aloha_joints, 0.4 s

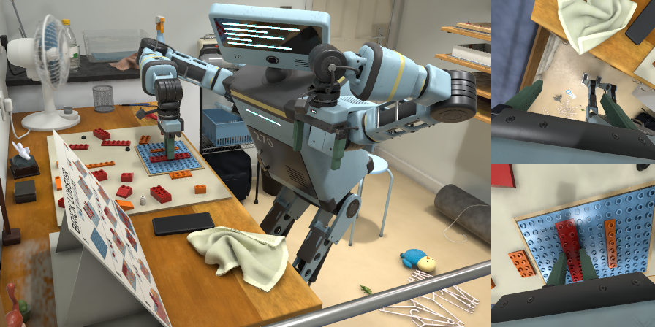R joints 145 44 -107 125 -74 81 -88, 403 -171 38, 0 0 -100, -25 -97 0, 25. L joints 37 121 22 116 131 -100 34, 332 385 228, 0 0 -100, 0 -100 0, 110. Torso joints 380. Base. Camera 1057 1035 645, -57 -71 -42, -79 61 5
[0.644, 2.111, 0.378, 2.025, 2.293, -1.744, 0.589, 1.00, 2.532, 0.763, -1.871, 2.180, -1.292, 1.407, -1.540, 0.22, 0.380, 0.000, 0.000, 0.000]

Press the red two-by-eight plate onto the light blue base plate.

[0.636, 2.116, 0.381, 2.019, 2.294, -1.741, 0.586, 1.00, 2.493, 0.762, -1.894, 2.190, -1.341, 1.378, -1.528, 0.00, 0.379, 0.000, 0.000, 0.000]
